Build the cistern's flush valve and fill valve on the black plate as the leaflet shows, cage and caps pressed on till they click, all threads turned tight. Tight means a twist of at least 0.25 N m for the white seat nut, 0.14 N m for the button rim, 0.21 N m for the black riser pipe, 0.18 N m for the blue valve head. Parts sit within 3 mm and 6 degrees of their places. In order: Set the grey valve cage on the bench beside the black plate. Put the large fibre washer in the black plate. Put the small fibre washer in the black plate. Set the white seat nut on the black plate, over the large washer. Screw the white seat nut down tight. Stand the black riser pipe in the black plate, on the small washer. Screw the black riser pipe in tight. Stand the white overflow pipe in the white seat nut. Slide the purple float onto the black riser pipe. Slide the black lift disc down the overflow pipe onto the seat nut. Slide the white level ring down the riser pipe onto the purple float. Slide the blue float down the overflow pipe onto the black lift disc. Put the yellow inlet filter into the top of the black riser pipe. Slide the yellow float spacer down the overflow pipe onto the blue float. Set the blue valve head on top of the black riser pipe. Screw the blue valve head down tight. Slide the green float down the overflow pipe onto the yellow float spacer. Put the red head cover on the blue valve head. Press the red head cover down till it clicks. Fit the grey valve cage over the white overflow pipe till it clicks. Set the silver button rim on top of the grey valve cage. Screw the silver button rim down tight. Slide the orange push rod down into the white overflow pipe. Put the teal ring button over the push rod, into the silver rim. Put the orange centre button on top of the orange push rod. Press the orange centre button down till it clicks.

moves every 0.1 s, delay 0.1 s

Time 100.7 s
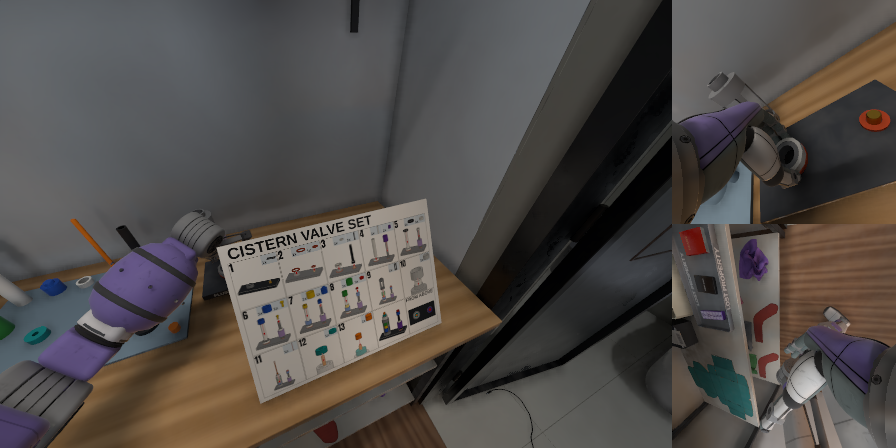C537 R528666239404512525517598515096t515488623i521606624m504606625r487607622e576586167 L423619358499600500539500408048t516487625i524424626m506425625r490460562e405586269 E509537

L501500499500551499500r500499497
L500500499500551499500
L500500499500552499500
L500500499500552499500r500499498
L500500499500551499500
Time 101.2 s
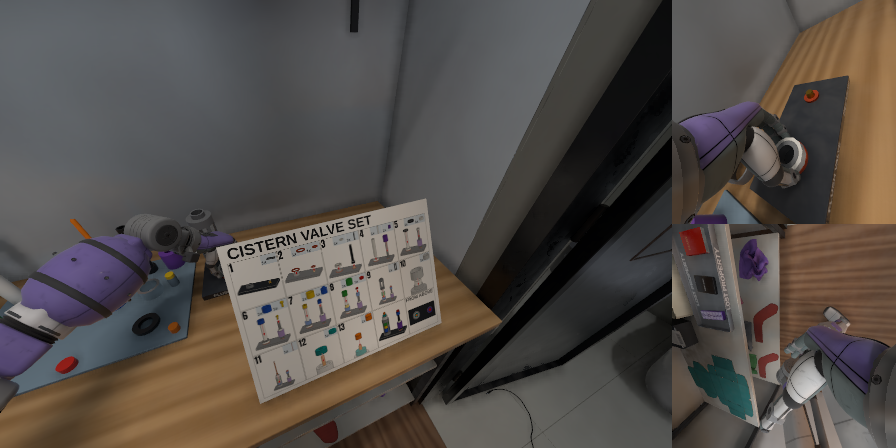C537 R528666239404512525517597515096t515488623i521606624m504606625r487607622e576586167 L423619358499600501450500413047t516487625i525424626m507424626r490459559e393574265 E509537

L499500499499552500500
L500499499500545500500r500499498
L500499499500526500500
hold
hold
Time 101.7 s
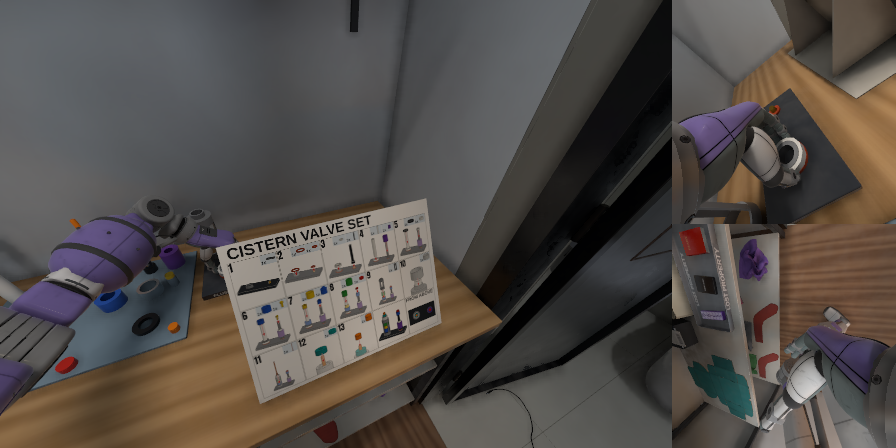C537 R527666239404512525517598515096t515488623i521606624m504606625r487607622e576586167 L423619358500600502407501464047t516487624i525424626m507424626r490457556e400571279 E509537

Lt501475495i498514497m499515496
L499499499499501500500t501489499i499506499m500506499
Lt500501500i500499500m500499500
L499500499499498501500
L499500500500480501500t500502500i500499500m500499500
L499500500500460501500t500502500i500498500m500499500
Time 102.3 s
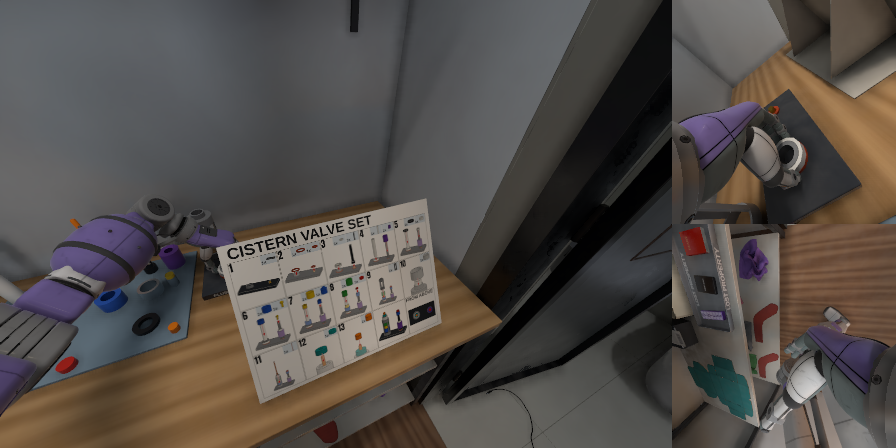C537 R527666239404512525517598515096t515488623i521606624m504606625r487607622e576586167 L423619358500600501407500464051t516488625i525422626m507422626r490457555e401571279 E509537

L499500500500450500500t500504500i500495500m500496500r500500501
L500500500500448499500t500504500i499492500m500493499r500502505e486510470
L500500500501449499500t500502500m500493499r500503506e499517479
L501500501501448500500t500499500i499498499m500497499r500502507
L500499501500447500500r500501506
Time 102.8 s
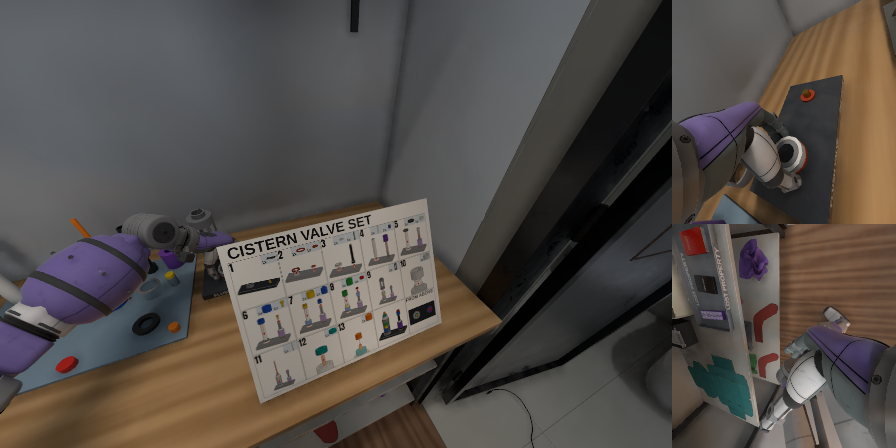C537 R528666239404512525517597515096t515488623i521606624m504606625r487607622e576586167 L423620358499600500462499408063t515492625i524414626m507415626r490459560e394576265 E509537

L500500501500447500500r500500504
L500500501500446500500i500501500m500501500
L500500500500445501500
L500500500500446501500r500500501
L501500500500449501500
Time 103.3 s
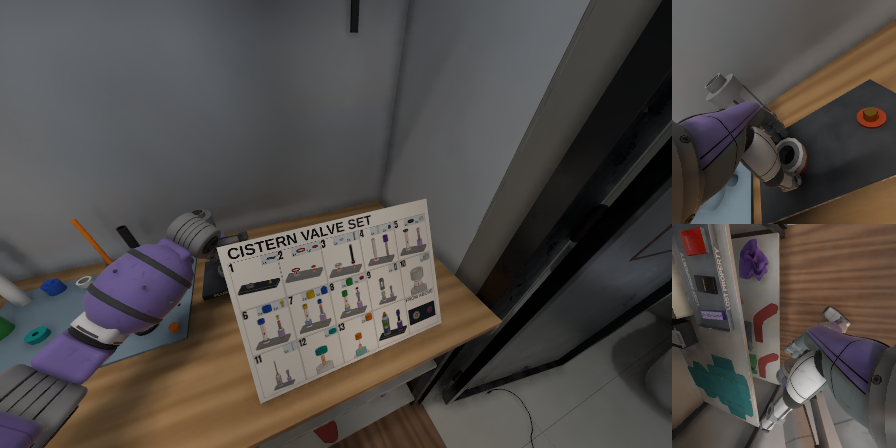C537 R528666239404512525517597515096t515488623i521606624m504606625r487607622e576586167 L423619358500600500552500415061t515491625i524416625m507415625r490460565e406587269 E509537

L501500500499466501500
L501500500499485501500
hold
hold
L501501500i500503500m500502500
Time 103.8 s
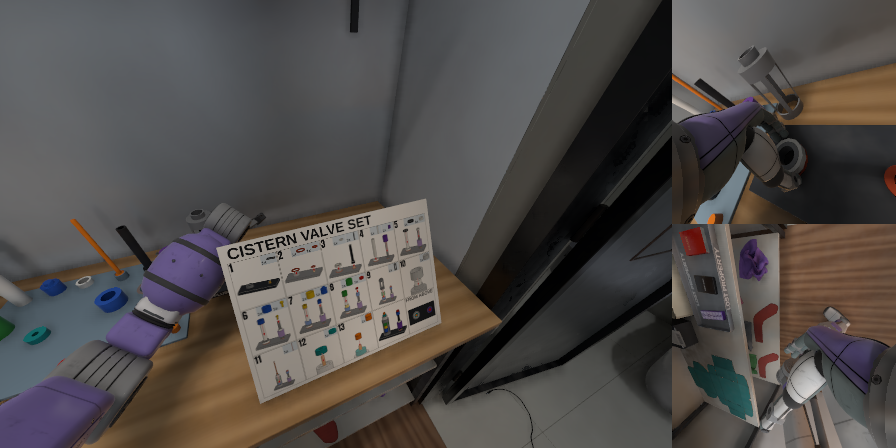C537 R527666239404512525517597515096t515488623i521606624m504606625r487607622e576586167 L422619358499600500587501451060t515491625i524416625m507415625r490460566e419589277 E509537

L501501500499502500500i500505500m500505500
L501501499i500505500
L501500499500502500500i500505500m500505500
Li500505500m500505500
L500500500500501500500i500505500m500505500
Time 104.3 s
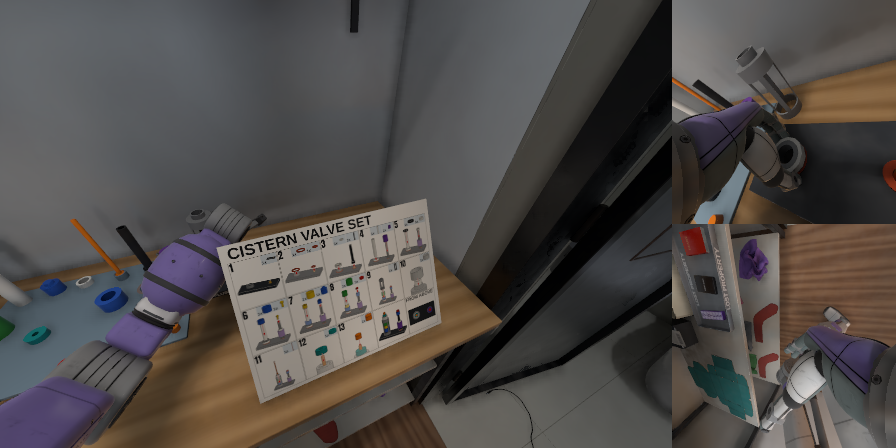C537 R528666239404512525517597515096t515488623i521606624m504606625r487607622e576586167 L423619358499600499586500449055t515491625i524421625m507420625r490460566e418589277 E509537

L500500500500502500500t500499500i500501500m499500500
L501500500500505500500t500492499i500503499m500503499r500500499
L501500500500519500500t501481498i499508499m500507498r500500497
L500500500500534500500t502472495i499513498m500513497
L500500500500543499500t502473495i499514498m500513496r500500497
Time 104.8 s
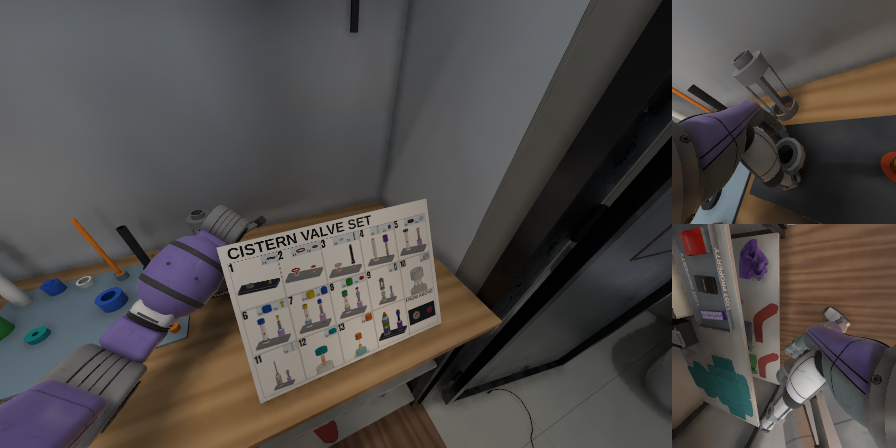C537 R527666239404512525517598515096t515488623i521606624m504606625r487607622e576586167 L423620358499600499579500439050t515488624i524423625m506423625r490460565e416589275 E509537

L500500500500545499500t502471494i499517497m500516496r500500497
L501500500500546500500e465482481
L501500500500543500500r500500497
L500500500501527499500i498516497r500499497
hold
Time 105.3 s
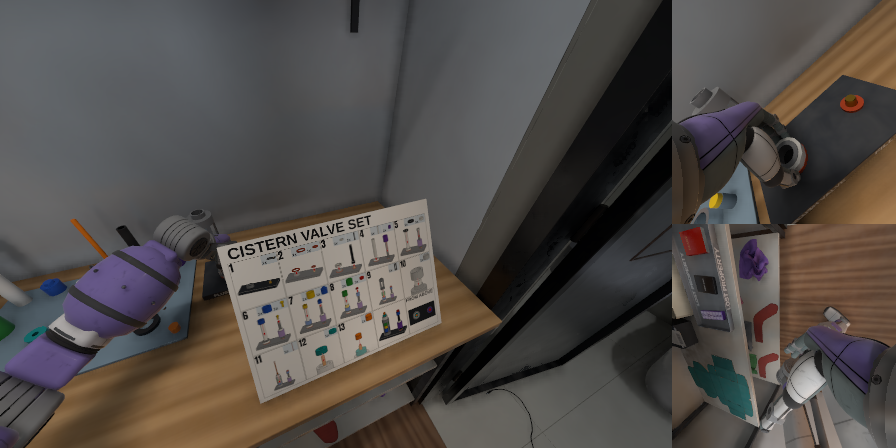C537 R528666239404512525517597515096t515488623i521606624m504606625r487607622e576586167 L423620358498600500513500401048t515487624i524424625m507424625r490460561e399582265 E509537

Lt502470494m499514496r500499497
L501499500500500500500
L501500500500501500500t502467492i498518496m499516495r500499498
L500500500500507500500t503465491i498519496m500517495
L500500500500514500500t503464491m500518495r500498499
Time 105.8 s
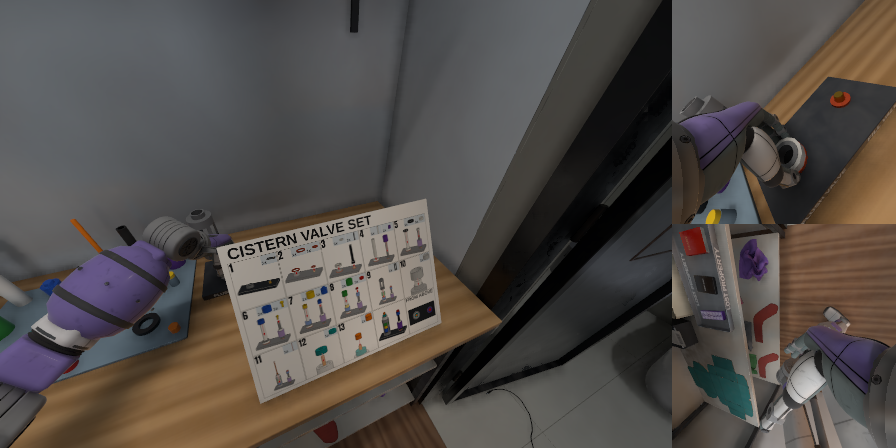C537 R528666239404512525517597515096t515488623i521606624m504606625r487607622e576586167 L423620358499600501504501400048t515487624i524424625m506424625r490459557e397581264 E509537

L500500500500517500500
L500500500500517500500
L500500499500517500500m500517494
L500500499500518500500
L500500500500518500500
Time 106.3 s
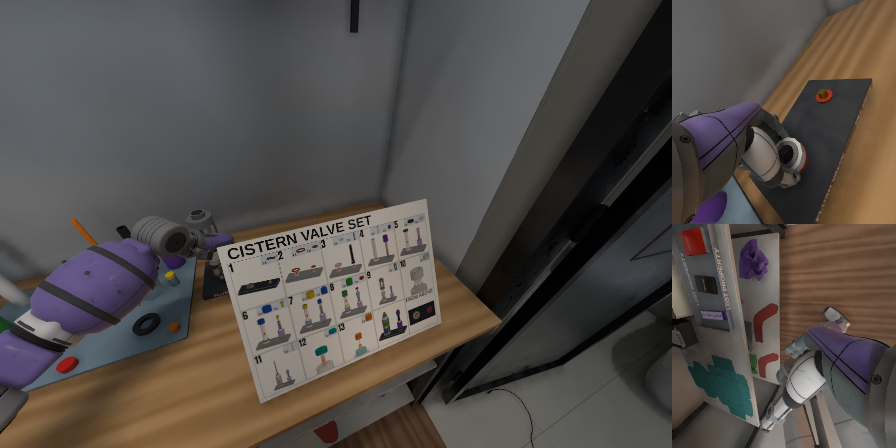C537 R528666239404512525517597515096t515488623i521606624m504606625r487607622e576586167 L423620358499600501476501403047t516487624i524424625m506424625r490457556e394578264 E509537

L500500500500518500500
L501500499500518500500
L501500499500518500500
L501500499500518500500
L501500499500517500500t498464490i498520495
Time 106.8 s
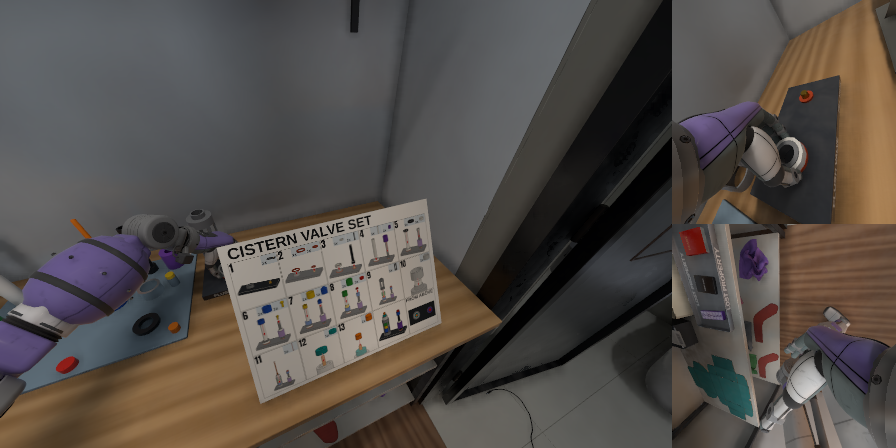C537 R528666239404512525517597515096t515488623i521606624m504606625r487607622e576586167 L423620358499600501447501415047t519487625i524424625m506425625r490457556e394575266 E509537

L501500498500514500500
L502500498499510500500t494464490
L502500498499508500500
L502500498500507500500t491465490m501516495
L500500499500498500500
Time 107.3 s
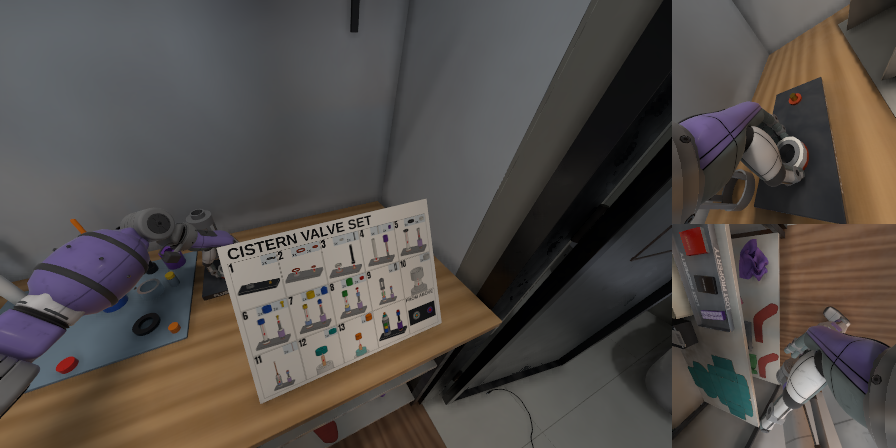C537 R528666239404512525517597515096t515488623i521606624m504606625r487607622e576586167 L423620358499600501431500427047t522486624i523423625m505426625r490457556e395574269 E509537

hold
Lt490465490
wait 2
L500500500500502500500t494478496i500513498m501510497
L500500500500503500500t499496500i500502500m500502500
Lt501501500i500499500m500499500
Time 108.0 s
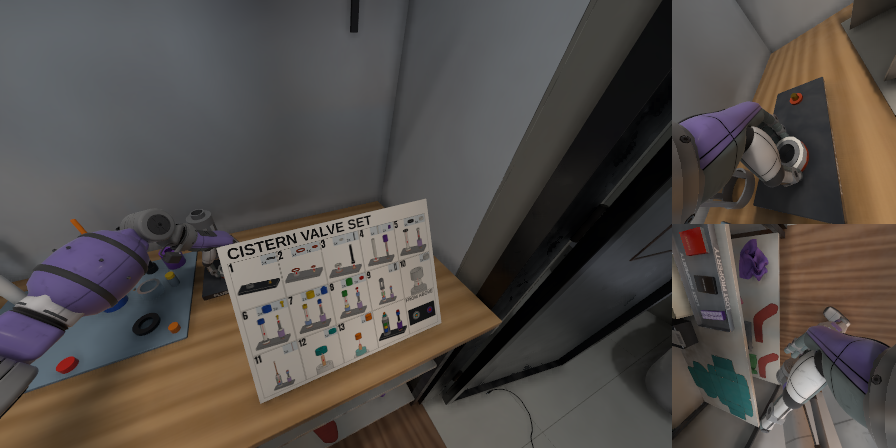C537 R527666239404512525517597515096t515488623i521606624m504606625r487607622e576586167 L423620359499600501434500425047t519486624i523423625m505425625r490457556e395574269 E509537

Lt500501500i500498500m500498500
L501500499t500501500i500498500m500498500
Lt500502500i500498500m500498500
Lt498506500i500493500m500492500r500501503
Lt497506500i500492500m501488500r500503506
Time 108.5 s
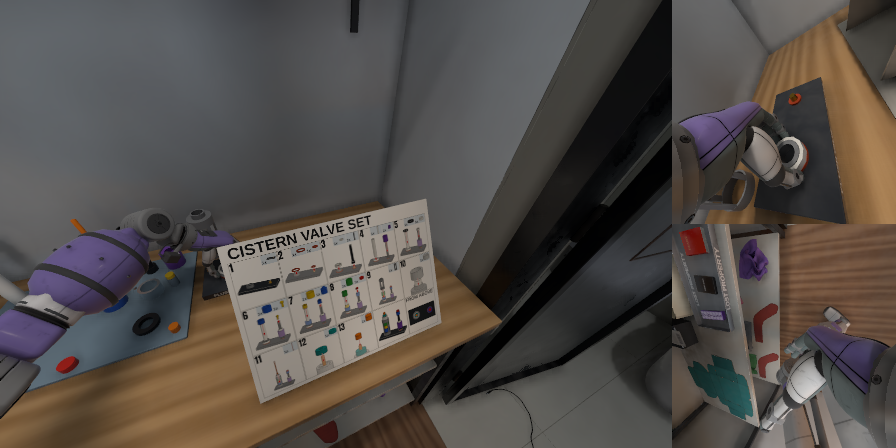C537 R528666239404512525517597515096t515488623i521606624m504606625r487607622e576586167 L423620358499600501432500427053t520489625i523420626m505422625r490457556e395574269 E509537

Lt496504500i500495500m501492500r500503506
Lt497501500r500502506
Lt498499500r500500505 E506500
Lm500501500 E526500
Li501500500r500500502 E556500
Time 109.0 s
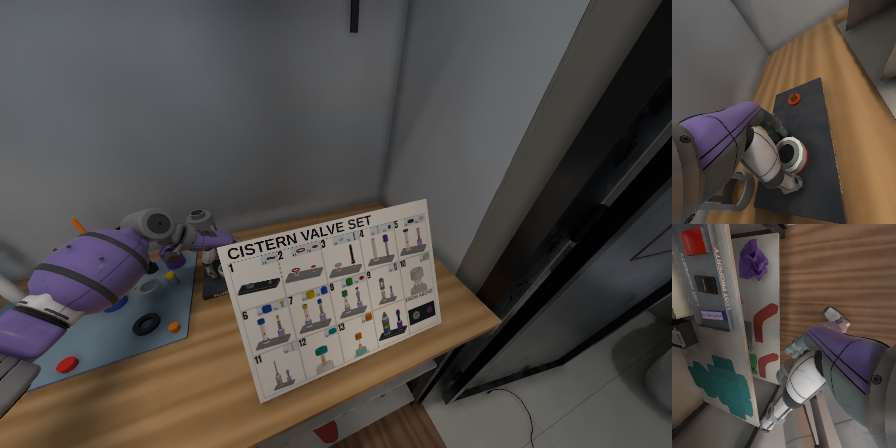C537 R528666239404512526517597515096t515488623i521606624m504606625r487607622e576586167 L423620359499600501432500427066t516494625i523413626m506413625r490460564e395574270 E509537

E583500
E593500
E581500
E552500
hold
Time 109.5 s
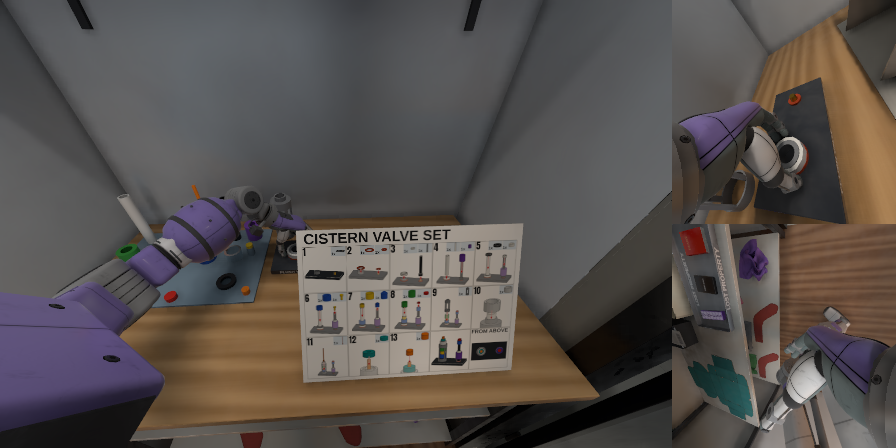C537 R529666228420512558521597508096t515488623i521606624m504606625r487607622e548586143 L475620377500600501410500456065t516493625i524413626m506413626r490460566e417574304 E530537

hold
hold
hold
hold
hold
L500488500t499501500i500499500m500499500
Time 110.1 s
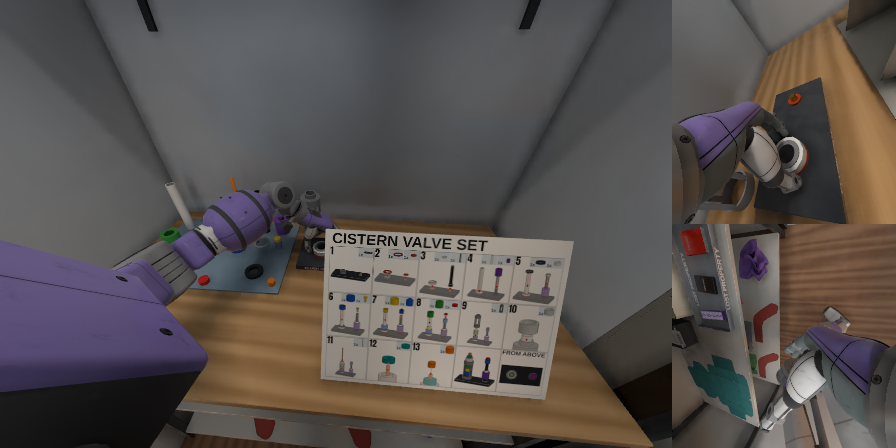C537 R529666226425512565521597506096t515488623i521606624m504606625r487607622e541586139 L488620379500600501407500465065t516493625i524413626m506413626r490460566e424574311 E535537

L499475500
L497463502500499500500
L495457503500497500500
L490454506500492500500
L483452510500487500500
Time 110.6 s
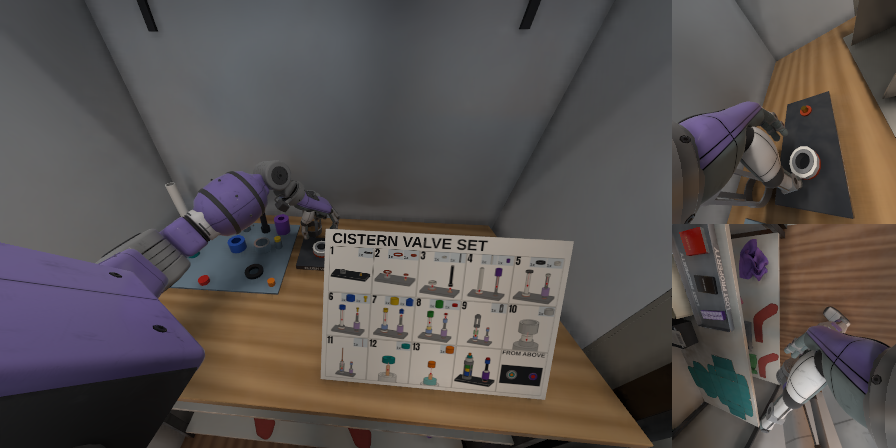C537 R529666226425512565521597506096t515488623i521606624m504606625r487607622e540586139 L486604380500600501408500462066t515494625i524413626m506412625r490460566e422569313 E535537

L474456515499484500500
L468463518499483500500
L462472521500482500500
L459481522500482500500
L455487525500481500500
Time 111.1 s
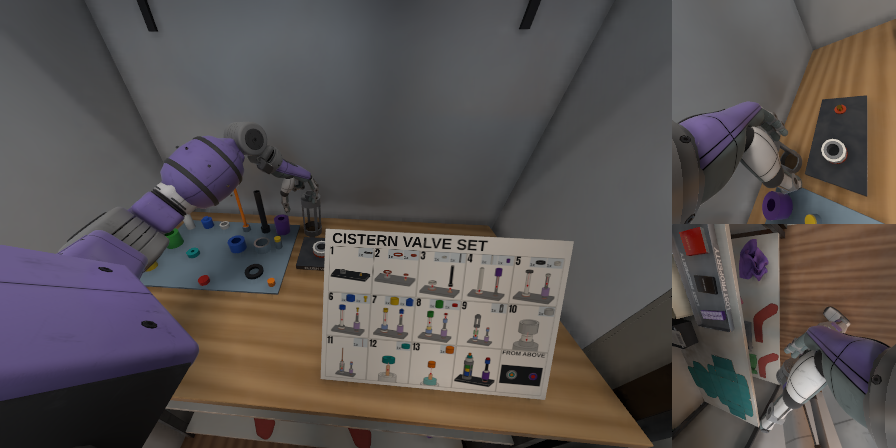C537 R529666226425512565521598506096t515488623i521606624m504606625r487607622e540586139 L471585388500600501423500436066t515494625i524413626m506412625r490460566e416560314 E535537

L455493525500482500500
L454496526500482500500
L454497526500483500500
L459498523500486500500
L463499521500488501500
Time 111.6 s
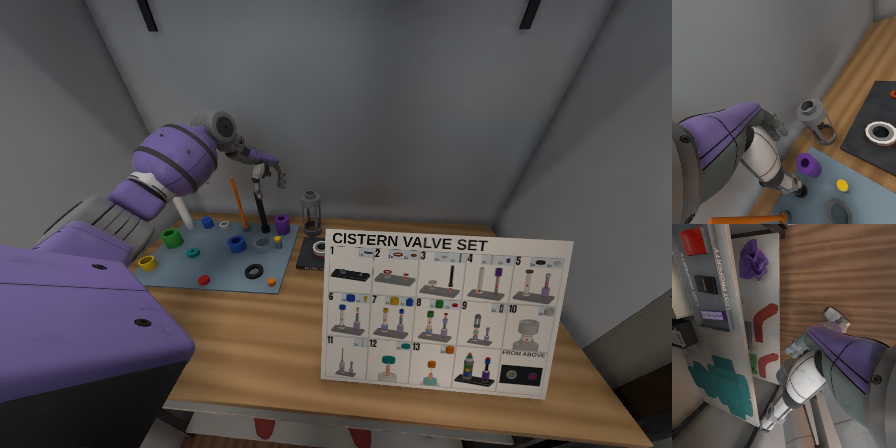C537 R529666226425512565521597506096t515488623i521606624m504606625r487607622e541586139 L448581401500600500447500415066t515494625i524413626m506412625r490460566e412555314 E535537

L471500517500492501500
L479500512
L488500507
hold
L500500500
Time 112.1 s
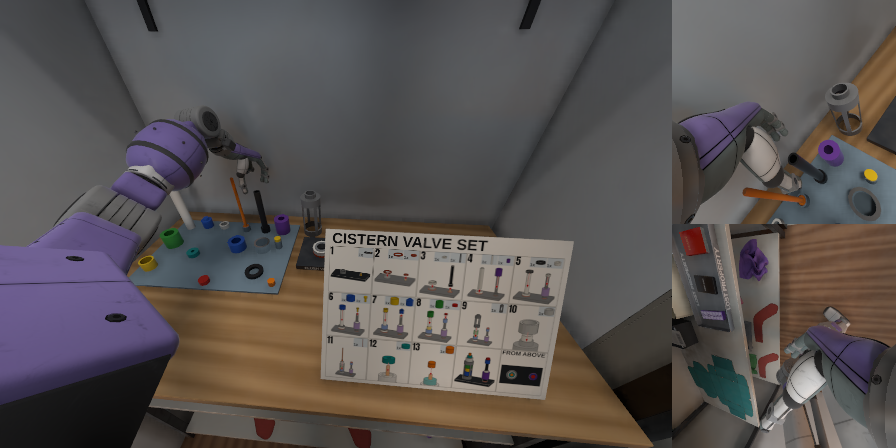C537 R529666226425512565521597506096t515488623i521606624m504606625r487607622e541586139 L436581408500600500455500411066t515494625i524413626m506412625r490460566e415552317 E535537

hold
L500500500500499500500
L500500500
hold
hold
L500507500501500500500t500495500i500504500m500506500
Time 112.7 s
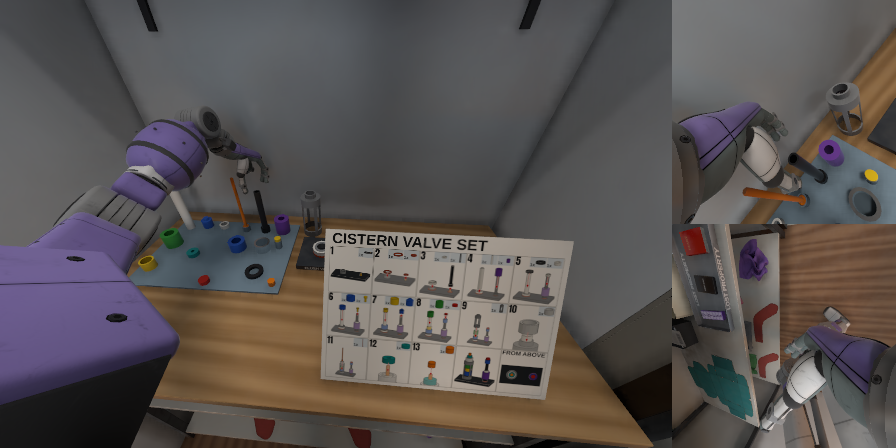C537 R529666226425512565521597506096t515488623i521606624m504606625r487607622e541586139 L436581408500600500455500411066t515494625i524413626m506412625r490460566e415552317 E535537

L500515500t500490500i500510500m500511500
L500521500t500489500i500511500m500512500
L500521501t500489500i500511500m500512500
L500519500t500490500i500506500m500506500
L500514500t500492500i500506500m500506500
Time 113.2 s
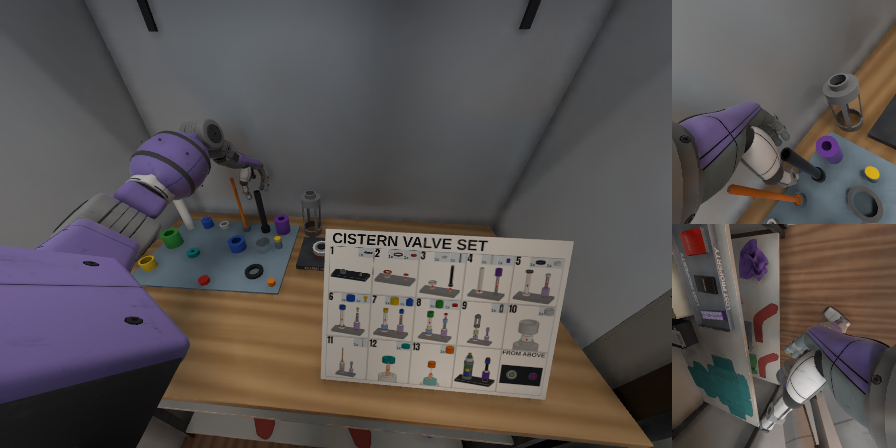C537 R529666226425512565521597506096t515488623i521606624m504606625r487607622e541586139 L436588408500600501455500411044t515483625i524424626m506425626r490460566e414555315 E535537

L500508500t500497500i500505500
Lt500498499i499504499m500503499
Lt501488497i499508498m500507498r500500498
Lt500499500i500501500m501500500r500500501
Lt500500501i500501501m500501501r500500501
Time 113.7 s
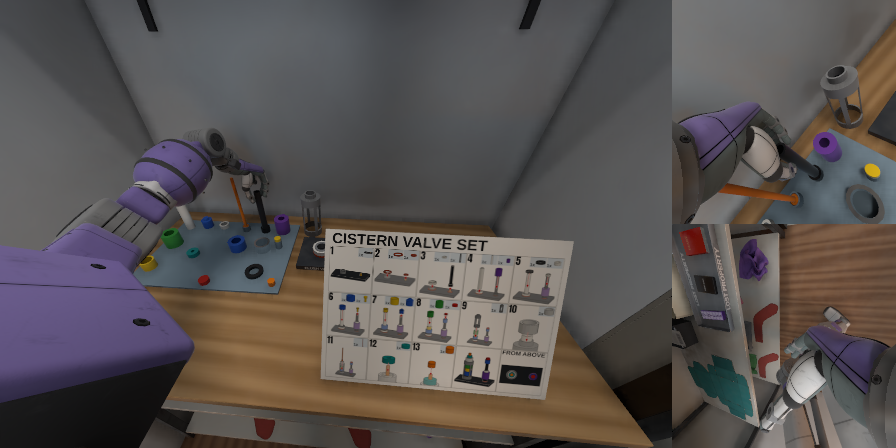C537 R529666226425512565521597506096t515488623i521606624m504606625r487607622e540586139 L436592408500600501455501410022t515471623i523434624m506434624r490460565e414556315 E535537

Lt500500501i500502501m500503501r500500501
Li500505500
Lt500495500i500506500m500506500
Lt500496500i500506500m500505500
Lt500496500i500505500m500505500
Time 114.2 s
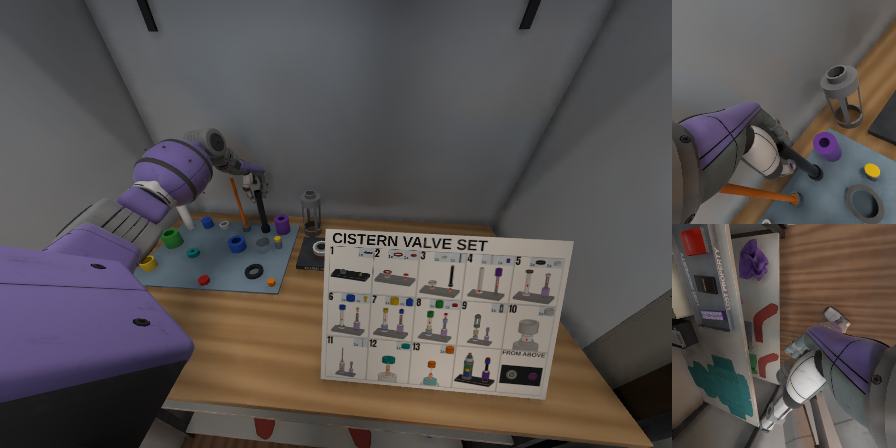C537 R529666226425512565521597506096t515488623i521606624m504606625r487607622e540586139 L436592408500600501455500411018t515470624i524437626m506437625r490460566e414556315 E535537

Lt500501500i500501500m500506500
Lt500498499i500502499m500501499
Lt501491497i499505498m500502498r500500499
Lt501485496i499507498m500504497r500500497
Lt501487497
